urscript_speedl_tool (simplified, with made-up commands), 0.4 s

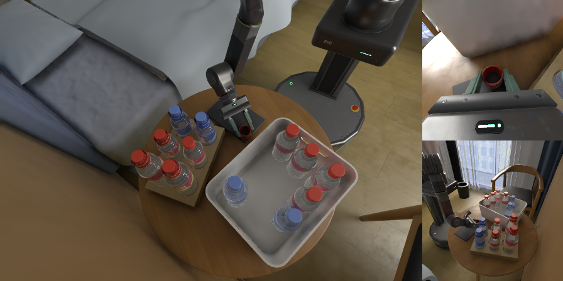R 35 743 373, 37 57 -73, -89 0 -46, 47. Camera 1450, -11 90 41, 99 12 0

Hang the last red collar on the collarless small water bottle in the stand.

speedl(in_tool([0.010, 0.000, -0.007, 0.00, 0.00, 0.00]), a=5)
rq_move(149)
